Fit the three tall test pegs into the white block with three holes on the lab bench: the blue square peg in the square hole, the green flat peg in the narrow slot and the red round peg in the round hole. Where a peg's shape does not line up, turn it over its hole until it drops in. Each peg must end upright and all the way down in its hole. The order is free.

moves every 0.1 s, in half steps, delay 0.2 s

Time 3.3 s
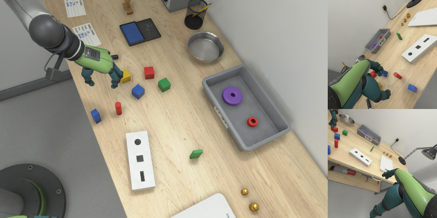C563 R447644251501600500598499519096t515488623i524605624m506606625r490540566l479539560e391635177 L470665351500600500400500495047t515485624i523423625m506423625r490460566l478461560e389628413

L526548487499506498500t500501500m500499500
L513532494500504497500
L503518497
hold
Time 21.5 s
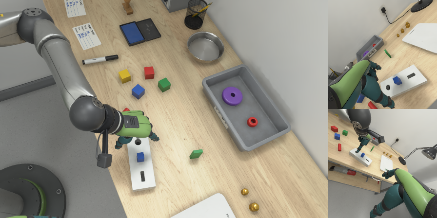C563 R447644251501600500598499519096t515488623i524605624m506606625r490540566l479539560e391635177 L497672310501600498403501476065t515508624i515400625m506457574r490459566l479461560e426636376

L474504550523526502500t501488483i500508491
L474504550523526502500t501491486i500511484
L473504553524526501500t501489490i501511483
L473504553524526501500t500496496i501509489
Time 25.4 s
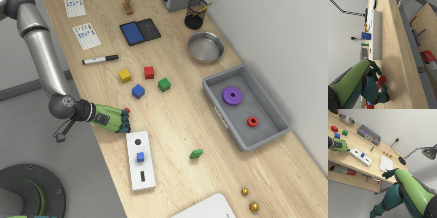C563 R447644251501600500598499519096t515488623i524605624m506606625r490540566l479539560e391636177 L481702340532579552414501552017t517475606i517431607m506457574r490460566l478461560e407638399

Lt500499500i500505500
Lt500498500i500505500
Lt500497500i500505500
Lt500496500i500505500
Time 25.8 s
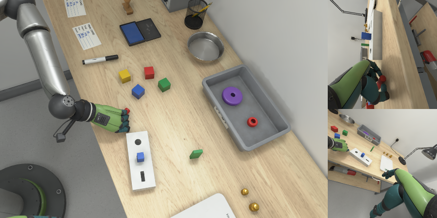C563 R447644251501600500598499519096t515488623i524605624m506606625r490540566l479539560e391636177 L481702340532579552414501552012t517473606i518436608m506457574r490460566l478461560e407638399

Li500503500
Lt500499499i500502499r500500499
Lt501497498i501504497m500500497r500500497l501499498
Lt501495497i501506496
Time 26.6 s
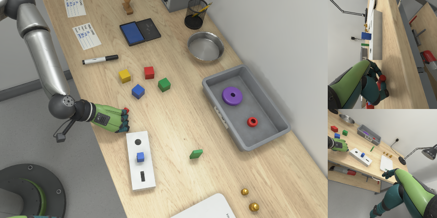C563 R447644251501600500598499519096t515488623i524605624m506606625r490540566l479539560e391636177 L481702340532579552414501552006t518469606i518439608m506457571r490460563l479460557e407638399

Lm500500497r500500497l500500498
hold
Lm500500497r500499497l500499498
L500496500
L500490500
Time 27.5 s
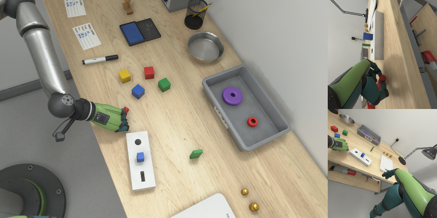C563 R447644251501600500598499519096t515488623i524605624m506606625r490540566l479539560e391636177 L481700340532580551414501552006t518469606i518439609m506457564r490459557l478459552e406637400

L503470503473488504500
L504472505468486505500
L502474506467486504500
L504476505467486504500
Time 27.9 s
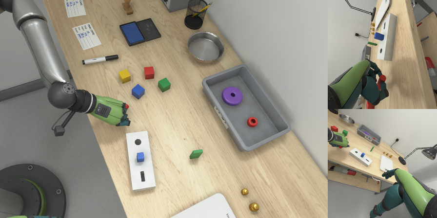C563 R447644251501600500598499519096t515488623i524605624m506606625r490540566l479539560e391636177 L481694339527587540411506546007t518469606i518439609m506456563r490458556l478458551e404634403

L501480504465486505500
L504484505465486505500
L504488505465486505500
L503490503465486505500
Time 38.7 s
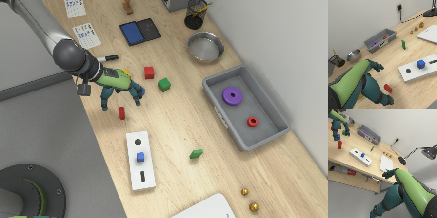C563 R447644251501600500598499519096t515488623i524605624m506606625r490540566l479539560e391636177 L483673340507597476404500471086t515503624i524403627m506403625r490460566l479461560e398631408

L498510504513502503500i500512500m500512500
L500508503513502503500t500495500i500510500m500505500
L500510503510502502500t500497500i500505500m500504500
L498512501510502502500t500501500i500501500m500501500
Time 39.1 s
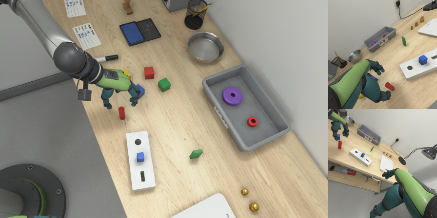C563 R447644251501600500598499519096t515488623i524605624m506606625r490540566l479539560e391635177 L482675341505599484404500473054t515487625i524417625m506419625r490460566l479461560e400631406

L498514501513502503500t500496500i500502500m500504500l500500499
L500510500513502503500t500499500i500501500m500501500l501500500
L500508500510502502500t500497500i500502500m500501500
L500506497507502502500t500499500
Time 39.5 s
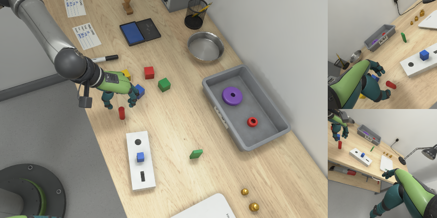C563 R447644251501600500598499519096t515488623i524605624m506606625r490540566l479539560e391635177 L482677342503600492403501474048t515485625i524422625m506423625r490460566l479461560e402632405

L500504497507500502500t499500500
L500502500t500501500
hold
hold
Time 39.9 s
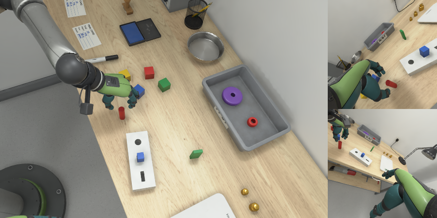C563 R447644251501600500598499519096t515488623i524605624m506606625r490540566l479539560e391635177 L482679342501600499403500475044t515483625i524424625m506424625r490460566l479461559e404633403

hold
hold
L500528500t500495500i500505500m500505500
L500554500
L500554500t500495500i500505500m500505500
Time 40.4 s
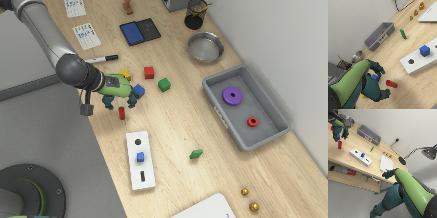C563 R447644251501600500598499519096t515488623i524605624m506606625r490540566l479539560e391636177 L482679342501600499403500475045t515484625i524424625m506424625r490460566l479461559e404633403

L500534500t500495500i500505500m500505500
L500518500t500495500i500505500m500505500
Lt500495500i500505500m500505500
Lt500495500i500505500m500505500
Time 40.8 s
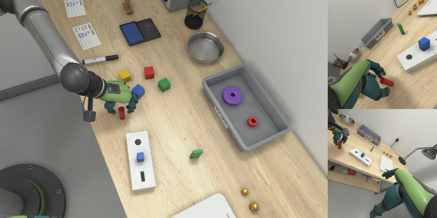C563 R447644251501600500598499519096t515488623i524605624m506606625r490540566l479539560e391636177 L482689342500600499403500475034t515478625i524430625m506429625r490460566l479461559e404636402

Lt500495500i500505500m500505500
Lt500495500i500505500m500505500
Lt500495500i500506500m500505500
Lt500495500i500506500m500505500
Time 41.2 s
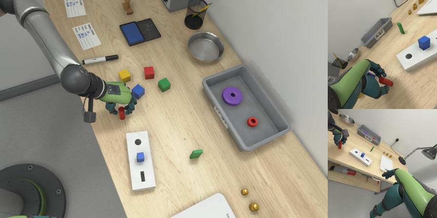C563 R447644251501600500598499519096t515488623i524605624m506606625r490540566l479539560e391636177 L482689342501600499403500475022t515472625i524436626m506436625r490460566l479461559e403636402

Lt500499500i500502500m500505500
Lt500498499i500502499m500501499
Lt500491497i499505498m500502498l500500499
Lt501484495i499507497m500504497r500500497l500500498
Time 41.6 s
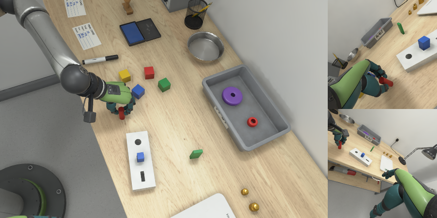C563 R447644251501600500598499519096t515488623i524605624m506606625r490540566l479539560e391636177 L482689342501600499403500475014t515470625i524440626m506441626r490460566l479461559e403636402

Lt501484495i498508497m500506497l500500497
Lt502485496r500500497
Lr500500497l501500497
L500498500t502485496i499509498r500500497
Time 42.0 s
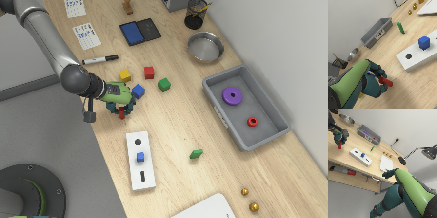C563 R447644251501600500598499519096t515488623i524605624m506606625r490540566l479539560e391636177 L482689342501600499403500475012t515468624i524441625m506441625r490460564l479461558e403636402

L500490500m500507497l501499498
L500476500499502498500t502484495i498509497r500500497l500500498
L502456496496504498500l500500498
L508438488492508496500r500499497l500500498
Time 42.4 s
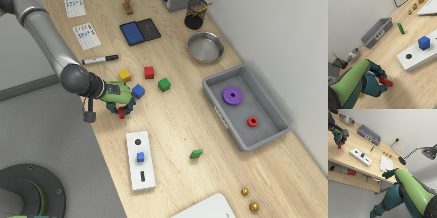C563 R447644251501600500598499519096t515488623i524605624m506606625r490540566l479539560e391636177 L482689342501600499403500475012t515468624i525441626m506441625r490460560l479461555e403636402

L522436467488512494500
L534446447484516493500
L544470428482518491500t503484495r499499499l500499499
L547492425482516491500
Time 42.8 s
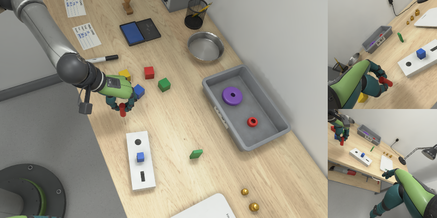C563 R447644251501600500598499519096t515488623i524605624m506606625r490540566l479539560e391636177 L484677338503600493402502480012t515468624i524441626m506441625r490459557l479460552e404633403

L542510435481516492500
L532518451482516494500i499510497r500499499l500499499
L517520473485514494500
L507518489489510496500
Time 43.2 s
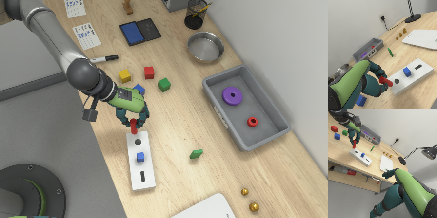C563 R447644251501600500598499519096t515488623i524605624m506606625r490540566l479539560e391635177 L494674323507598480400506493012t516468624i524440626m506441625r490458557l478459551e410637396

L502512499493506498500
hold
hold
hold
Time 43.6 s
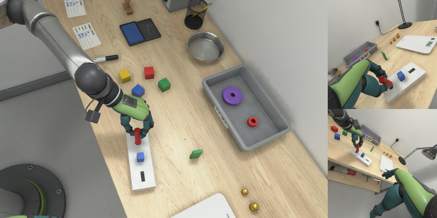C563 R447644251501600500598499519096t515488623i524605624m506606625r490540566l479539560e391635177 L497677319508595471400508500012t516468624i525441626m506441625r490458556l478459551e410639396

hold
L498504501
L498508504496500501500
L498510504
L500510503497500500500
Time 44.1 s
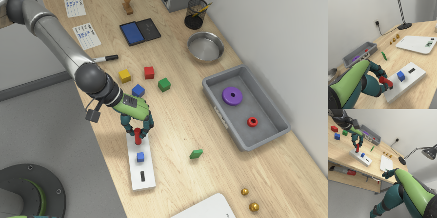C563 R447644251501600500598499519096t515488623i524605624m506606625r490540566l479539560e391636177 L496677319508595471400509500012t516468624i525441626m506441625r490458556l478459551e410639396

L499510498
L500510500
L500508500
L500506503
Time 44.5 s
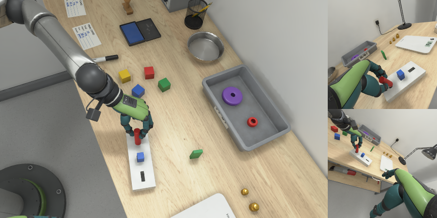C563 R447644251501600500598499519096t515488623i524605624m506606625r490540566l479539560e391636177 L496680319508594468400508500012t516468624i525441626m506441625r490458556l478459551e409640397

L497504505
L498502507
L500502503503500500500
L500500497508500504500m499506498r500499500
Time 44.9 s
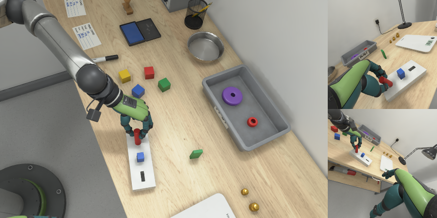C563 R447644251501600500598499519096t515488623i524605624m506606625r490540566l479539560e391636177 L496681320508595468400508500012t516468624i525441626m506441625r490458556l478459551e408640397

L502498493514500504500
L502500490518500506500
L502500490518500506500
L503500487518500506500
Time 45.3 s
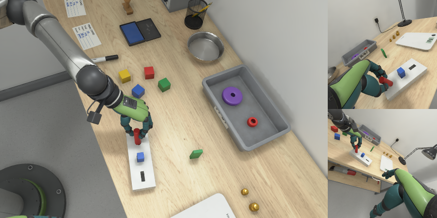C563 R447644251501600500598499519096t515488623i524605624m506606625r490540566l479539560e391636177 L496681320506596474400507500012t516468624i525441626m506441625r490457556l478459551e410640395

L504502489518500506500
L504506489518500506500
L502506490514500504500
L501508494
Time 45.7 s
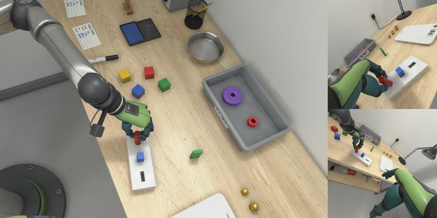C563 R447644251501600500598499519096t515488623i524605624m506606625r490540566l479539560e391635177 L497682318502599486400502501012t516468624i525441626m506442625r490457556l478459551e415639390

L502510499
L500512500
L500512500
L500512500i497510496
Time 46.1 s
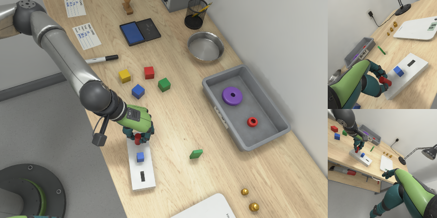C563 R447644251501600500598499519096t515488623i524605624m506606625r490540566l479539560e391635177 L497684317500600493400500501012t516468624i525441626m506442625r490457556l478459551e418640387

L500512500
L500512500
L500512500
L500512500
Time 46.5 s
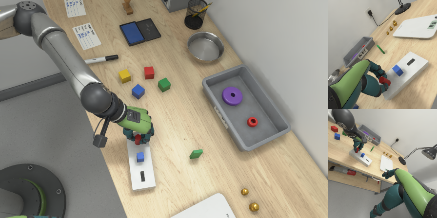C563 R447644251501600500598499519096t515488623i524605624m506606625r490540566l479539560e391636177 L497686317500600492400500501012t516468624i524441626m506442625r490457556l478459551e417641387

L500508500
hold
hold
Lt501491497i499506498m500503499
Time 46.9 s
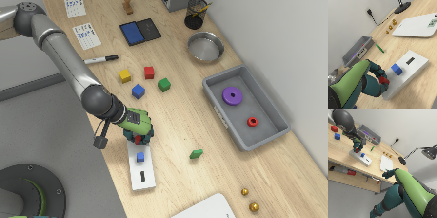C563 R447644251501600500598499519096t515488623i524605624m506606625r490540566l479539560e391636177 L497688317500600492400500501012t516468625i524441626m506442625r490457556l478459551e417641387

L500502500t500499500i500501500m500501500
Lt500501500i500499500m500499500
Lt500501500i500498500m500498500
Lt500501500i500497500m500497500
Lt500502500i500497500m500497500
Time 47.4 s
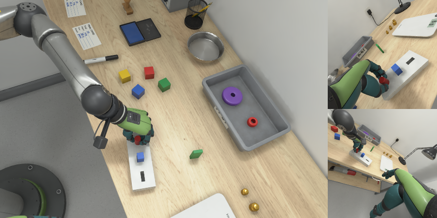C563 R447644251501600500598499519096t515488623i524605624m506606625r490540566l479539560e391636177 L497688317500600492400500501013t515469625i524440626m506442625r490457556l478459551e417641386

Lt500507500i500492500m500491500r500501502l500501502
Lt500512499i500487499m500487500r500500504l501502505
Lt500511500i500487500m500486501r500501504l500501504
L500476500r500502506l501502503
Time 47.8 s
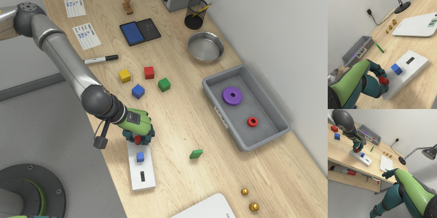C563 R447644251501600500598499519096t515488623i524605624m506606625r490540566l479539560e391636177 L497688317500600492400500501021t515472625i524436626m506437625r490457556l478459551e417641386

L500434500t500503500m501496500r500502505l500501504
L514418499r500501504
L536434494
L538462493r500500502l501500502
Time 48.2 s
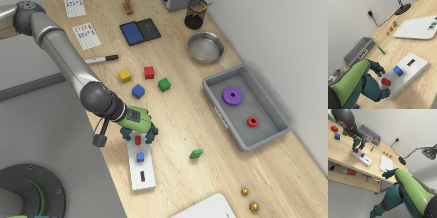C563 R447644251501600500598499519096t515488623i524605624m506606625r490540566l479539560e391636177 L497682317500600492400500501045t515483625i524423626m506424626r490459563l479461556e418639387

L520484496
hold
L500500500
hold
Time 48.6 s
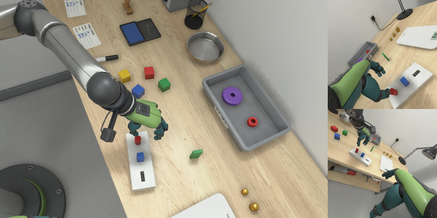C563 R447644251501600500598499519096t515488623i524605624m506606625r490540566l479539560e391635177 L503673316500600492400500501045t515483624i524423626m507424625r490459566l479462559e421636383

Lt500501500i499499500
Lt500507501i498491501m499509497
Lt499517501i495481501m498525480
Lt500523500i495476499m499532459
Lt500523498i494480497m501521459
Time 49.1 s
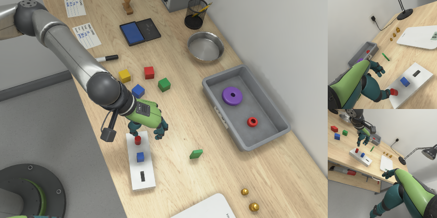C563 R447644251501600500598499519096t515488623i524605624m506606625r490540566l479539560e391636177 L503672316500600492400500501048t515487625i523418627m506428623r490459566l479462560e421636383

Li495490497m501509473
Lm501501488
Lm500501494
Lm500500496
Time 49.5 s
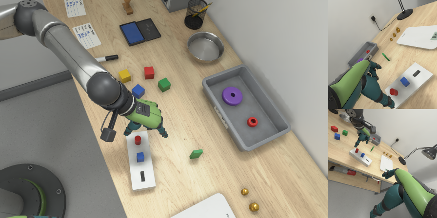C563 R447644251501600500598499519096t515488623i524605624m506606625r490540566l479539560e391636177 L503673316500600492400500501070t515511623i516396624m506456580r490459566l479462560e421636383

L502500499t500493502i500502501
L510500497503498497500t500487502i500508502
L523500494507496489500t500484501i500511501
L550502488510494484500i500512501
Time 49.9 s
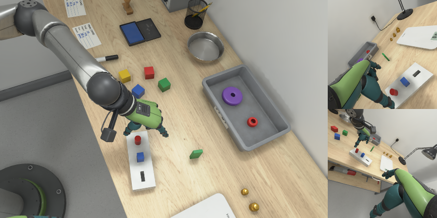C563 R447644251501600500598499519096t515488623i524605624m506606625r490540566l479539560e391636177 L504673316500600493400500501068t515509624i515396624m506457575r490459566l479462560e421636383

L571504483514492479500t500491500i500511500
L583504479515492475500t500495500i500511500
L586504479517492473500t500496500i500500499
L586502479517492473500t500492499i500503500m500500499r500500499l500499499
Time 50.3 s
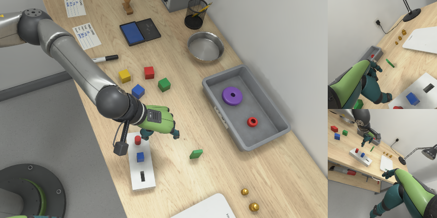C563 R447644251501600500598499519096t515488623i524605624m506606625r490540566l479539560e391635177 L516673314513599501401513496045t515494625i515411626m506457575r490459566l479462560e426636376

L585504477517492473500t500497500i500503500r500501500l500499500
L574510481517492473500t500498500i500506500e523494424
L564514484517492473500t500493500i500512500m500500498r500500498l500500499e520486430
L542514489515494477500t500501500i500501500m500500501r500499500l500501500e512490449
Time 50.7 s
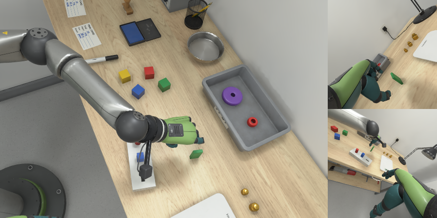C563 R447644251501600500598499519096t515488623i524605624m506606625r490540566l479539560e391635177 L535674310530594514405531493037t515488624i515416625m506457574r490460566l479461559e432637360

L521516494510496484500t500501500m500500501e506498469
L509512498505498491500r500500501l500500501e503498487
Le502494496
hold
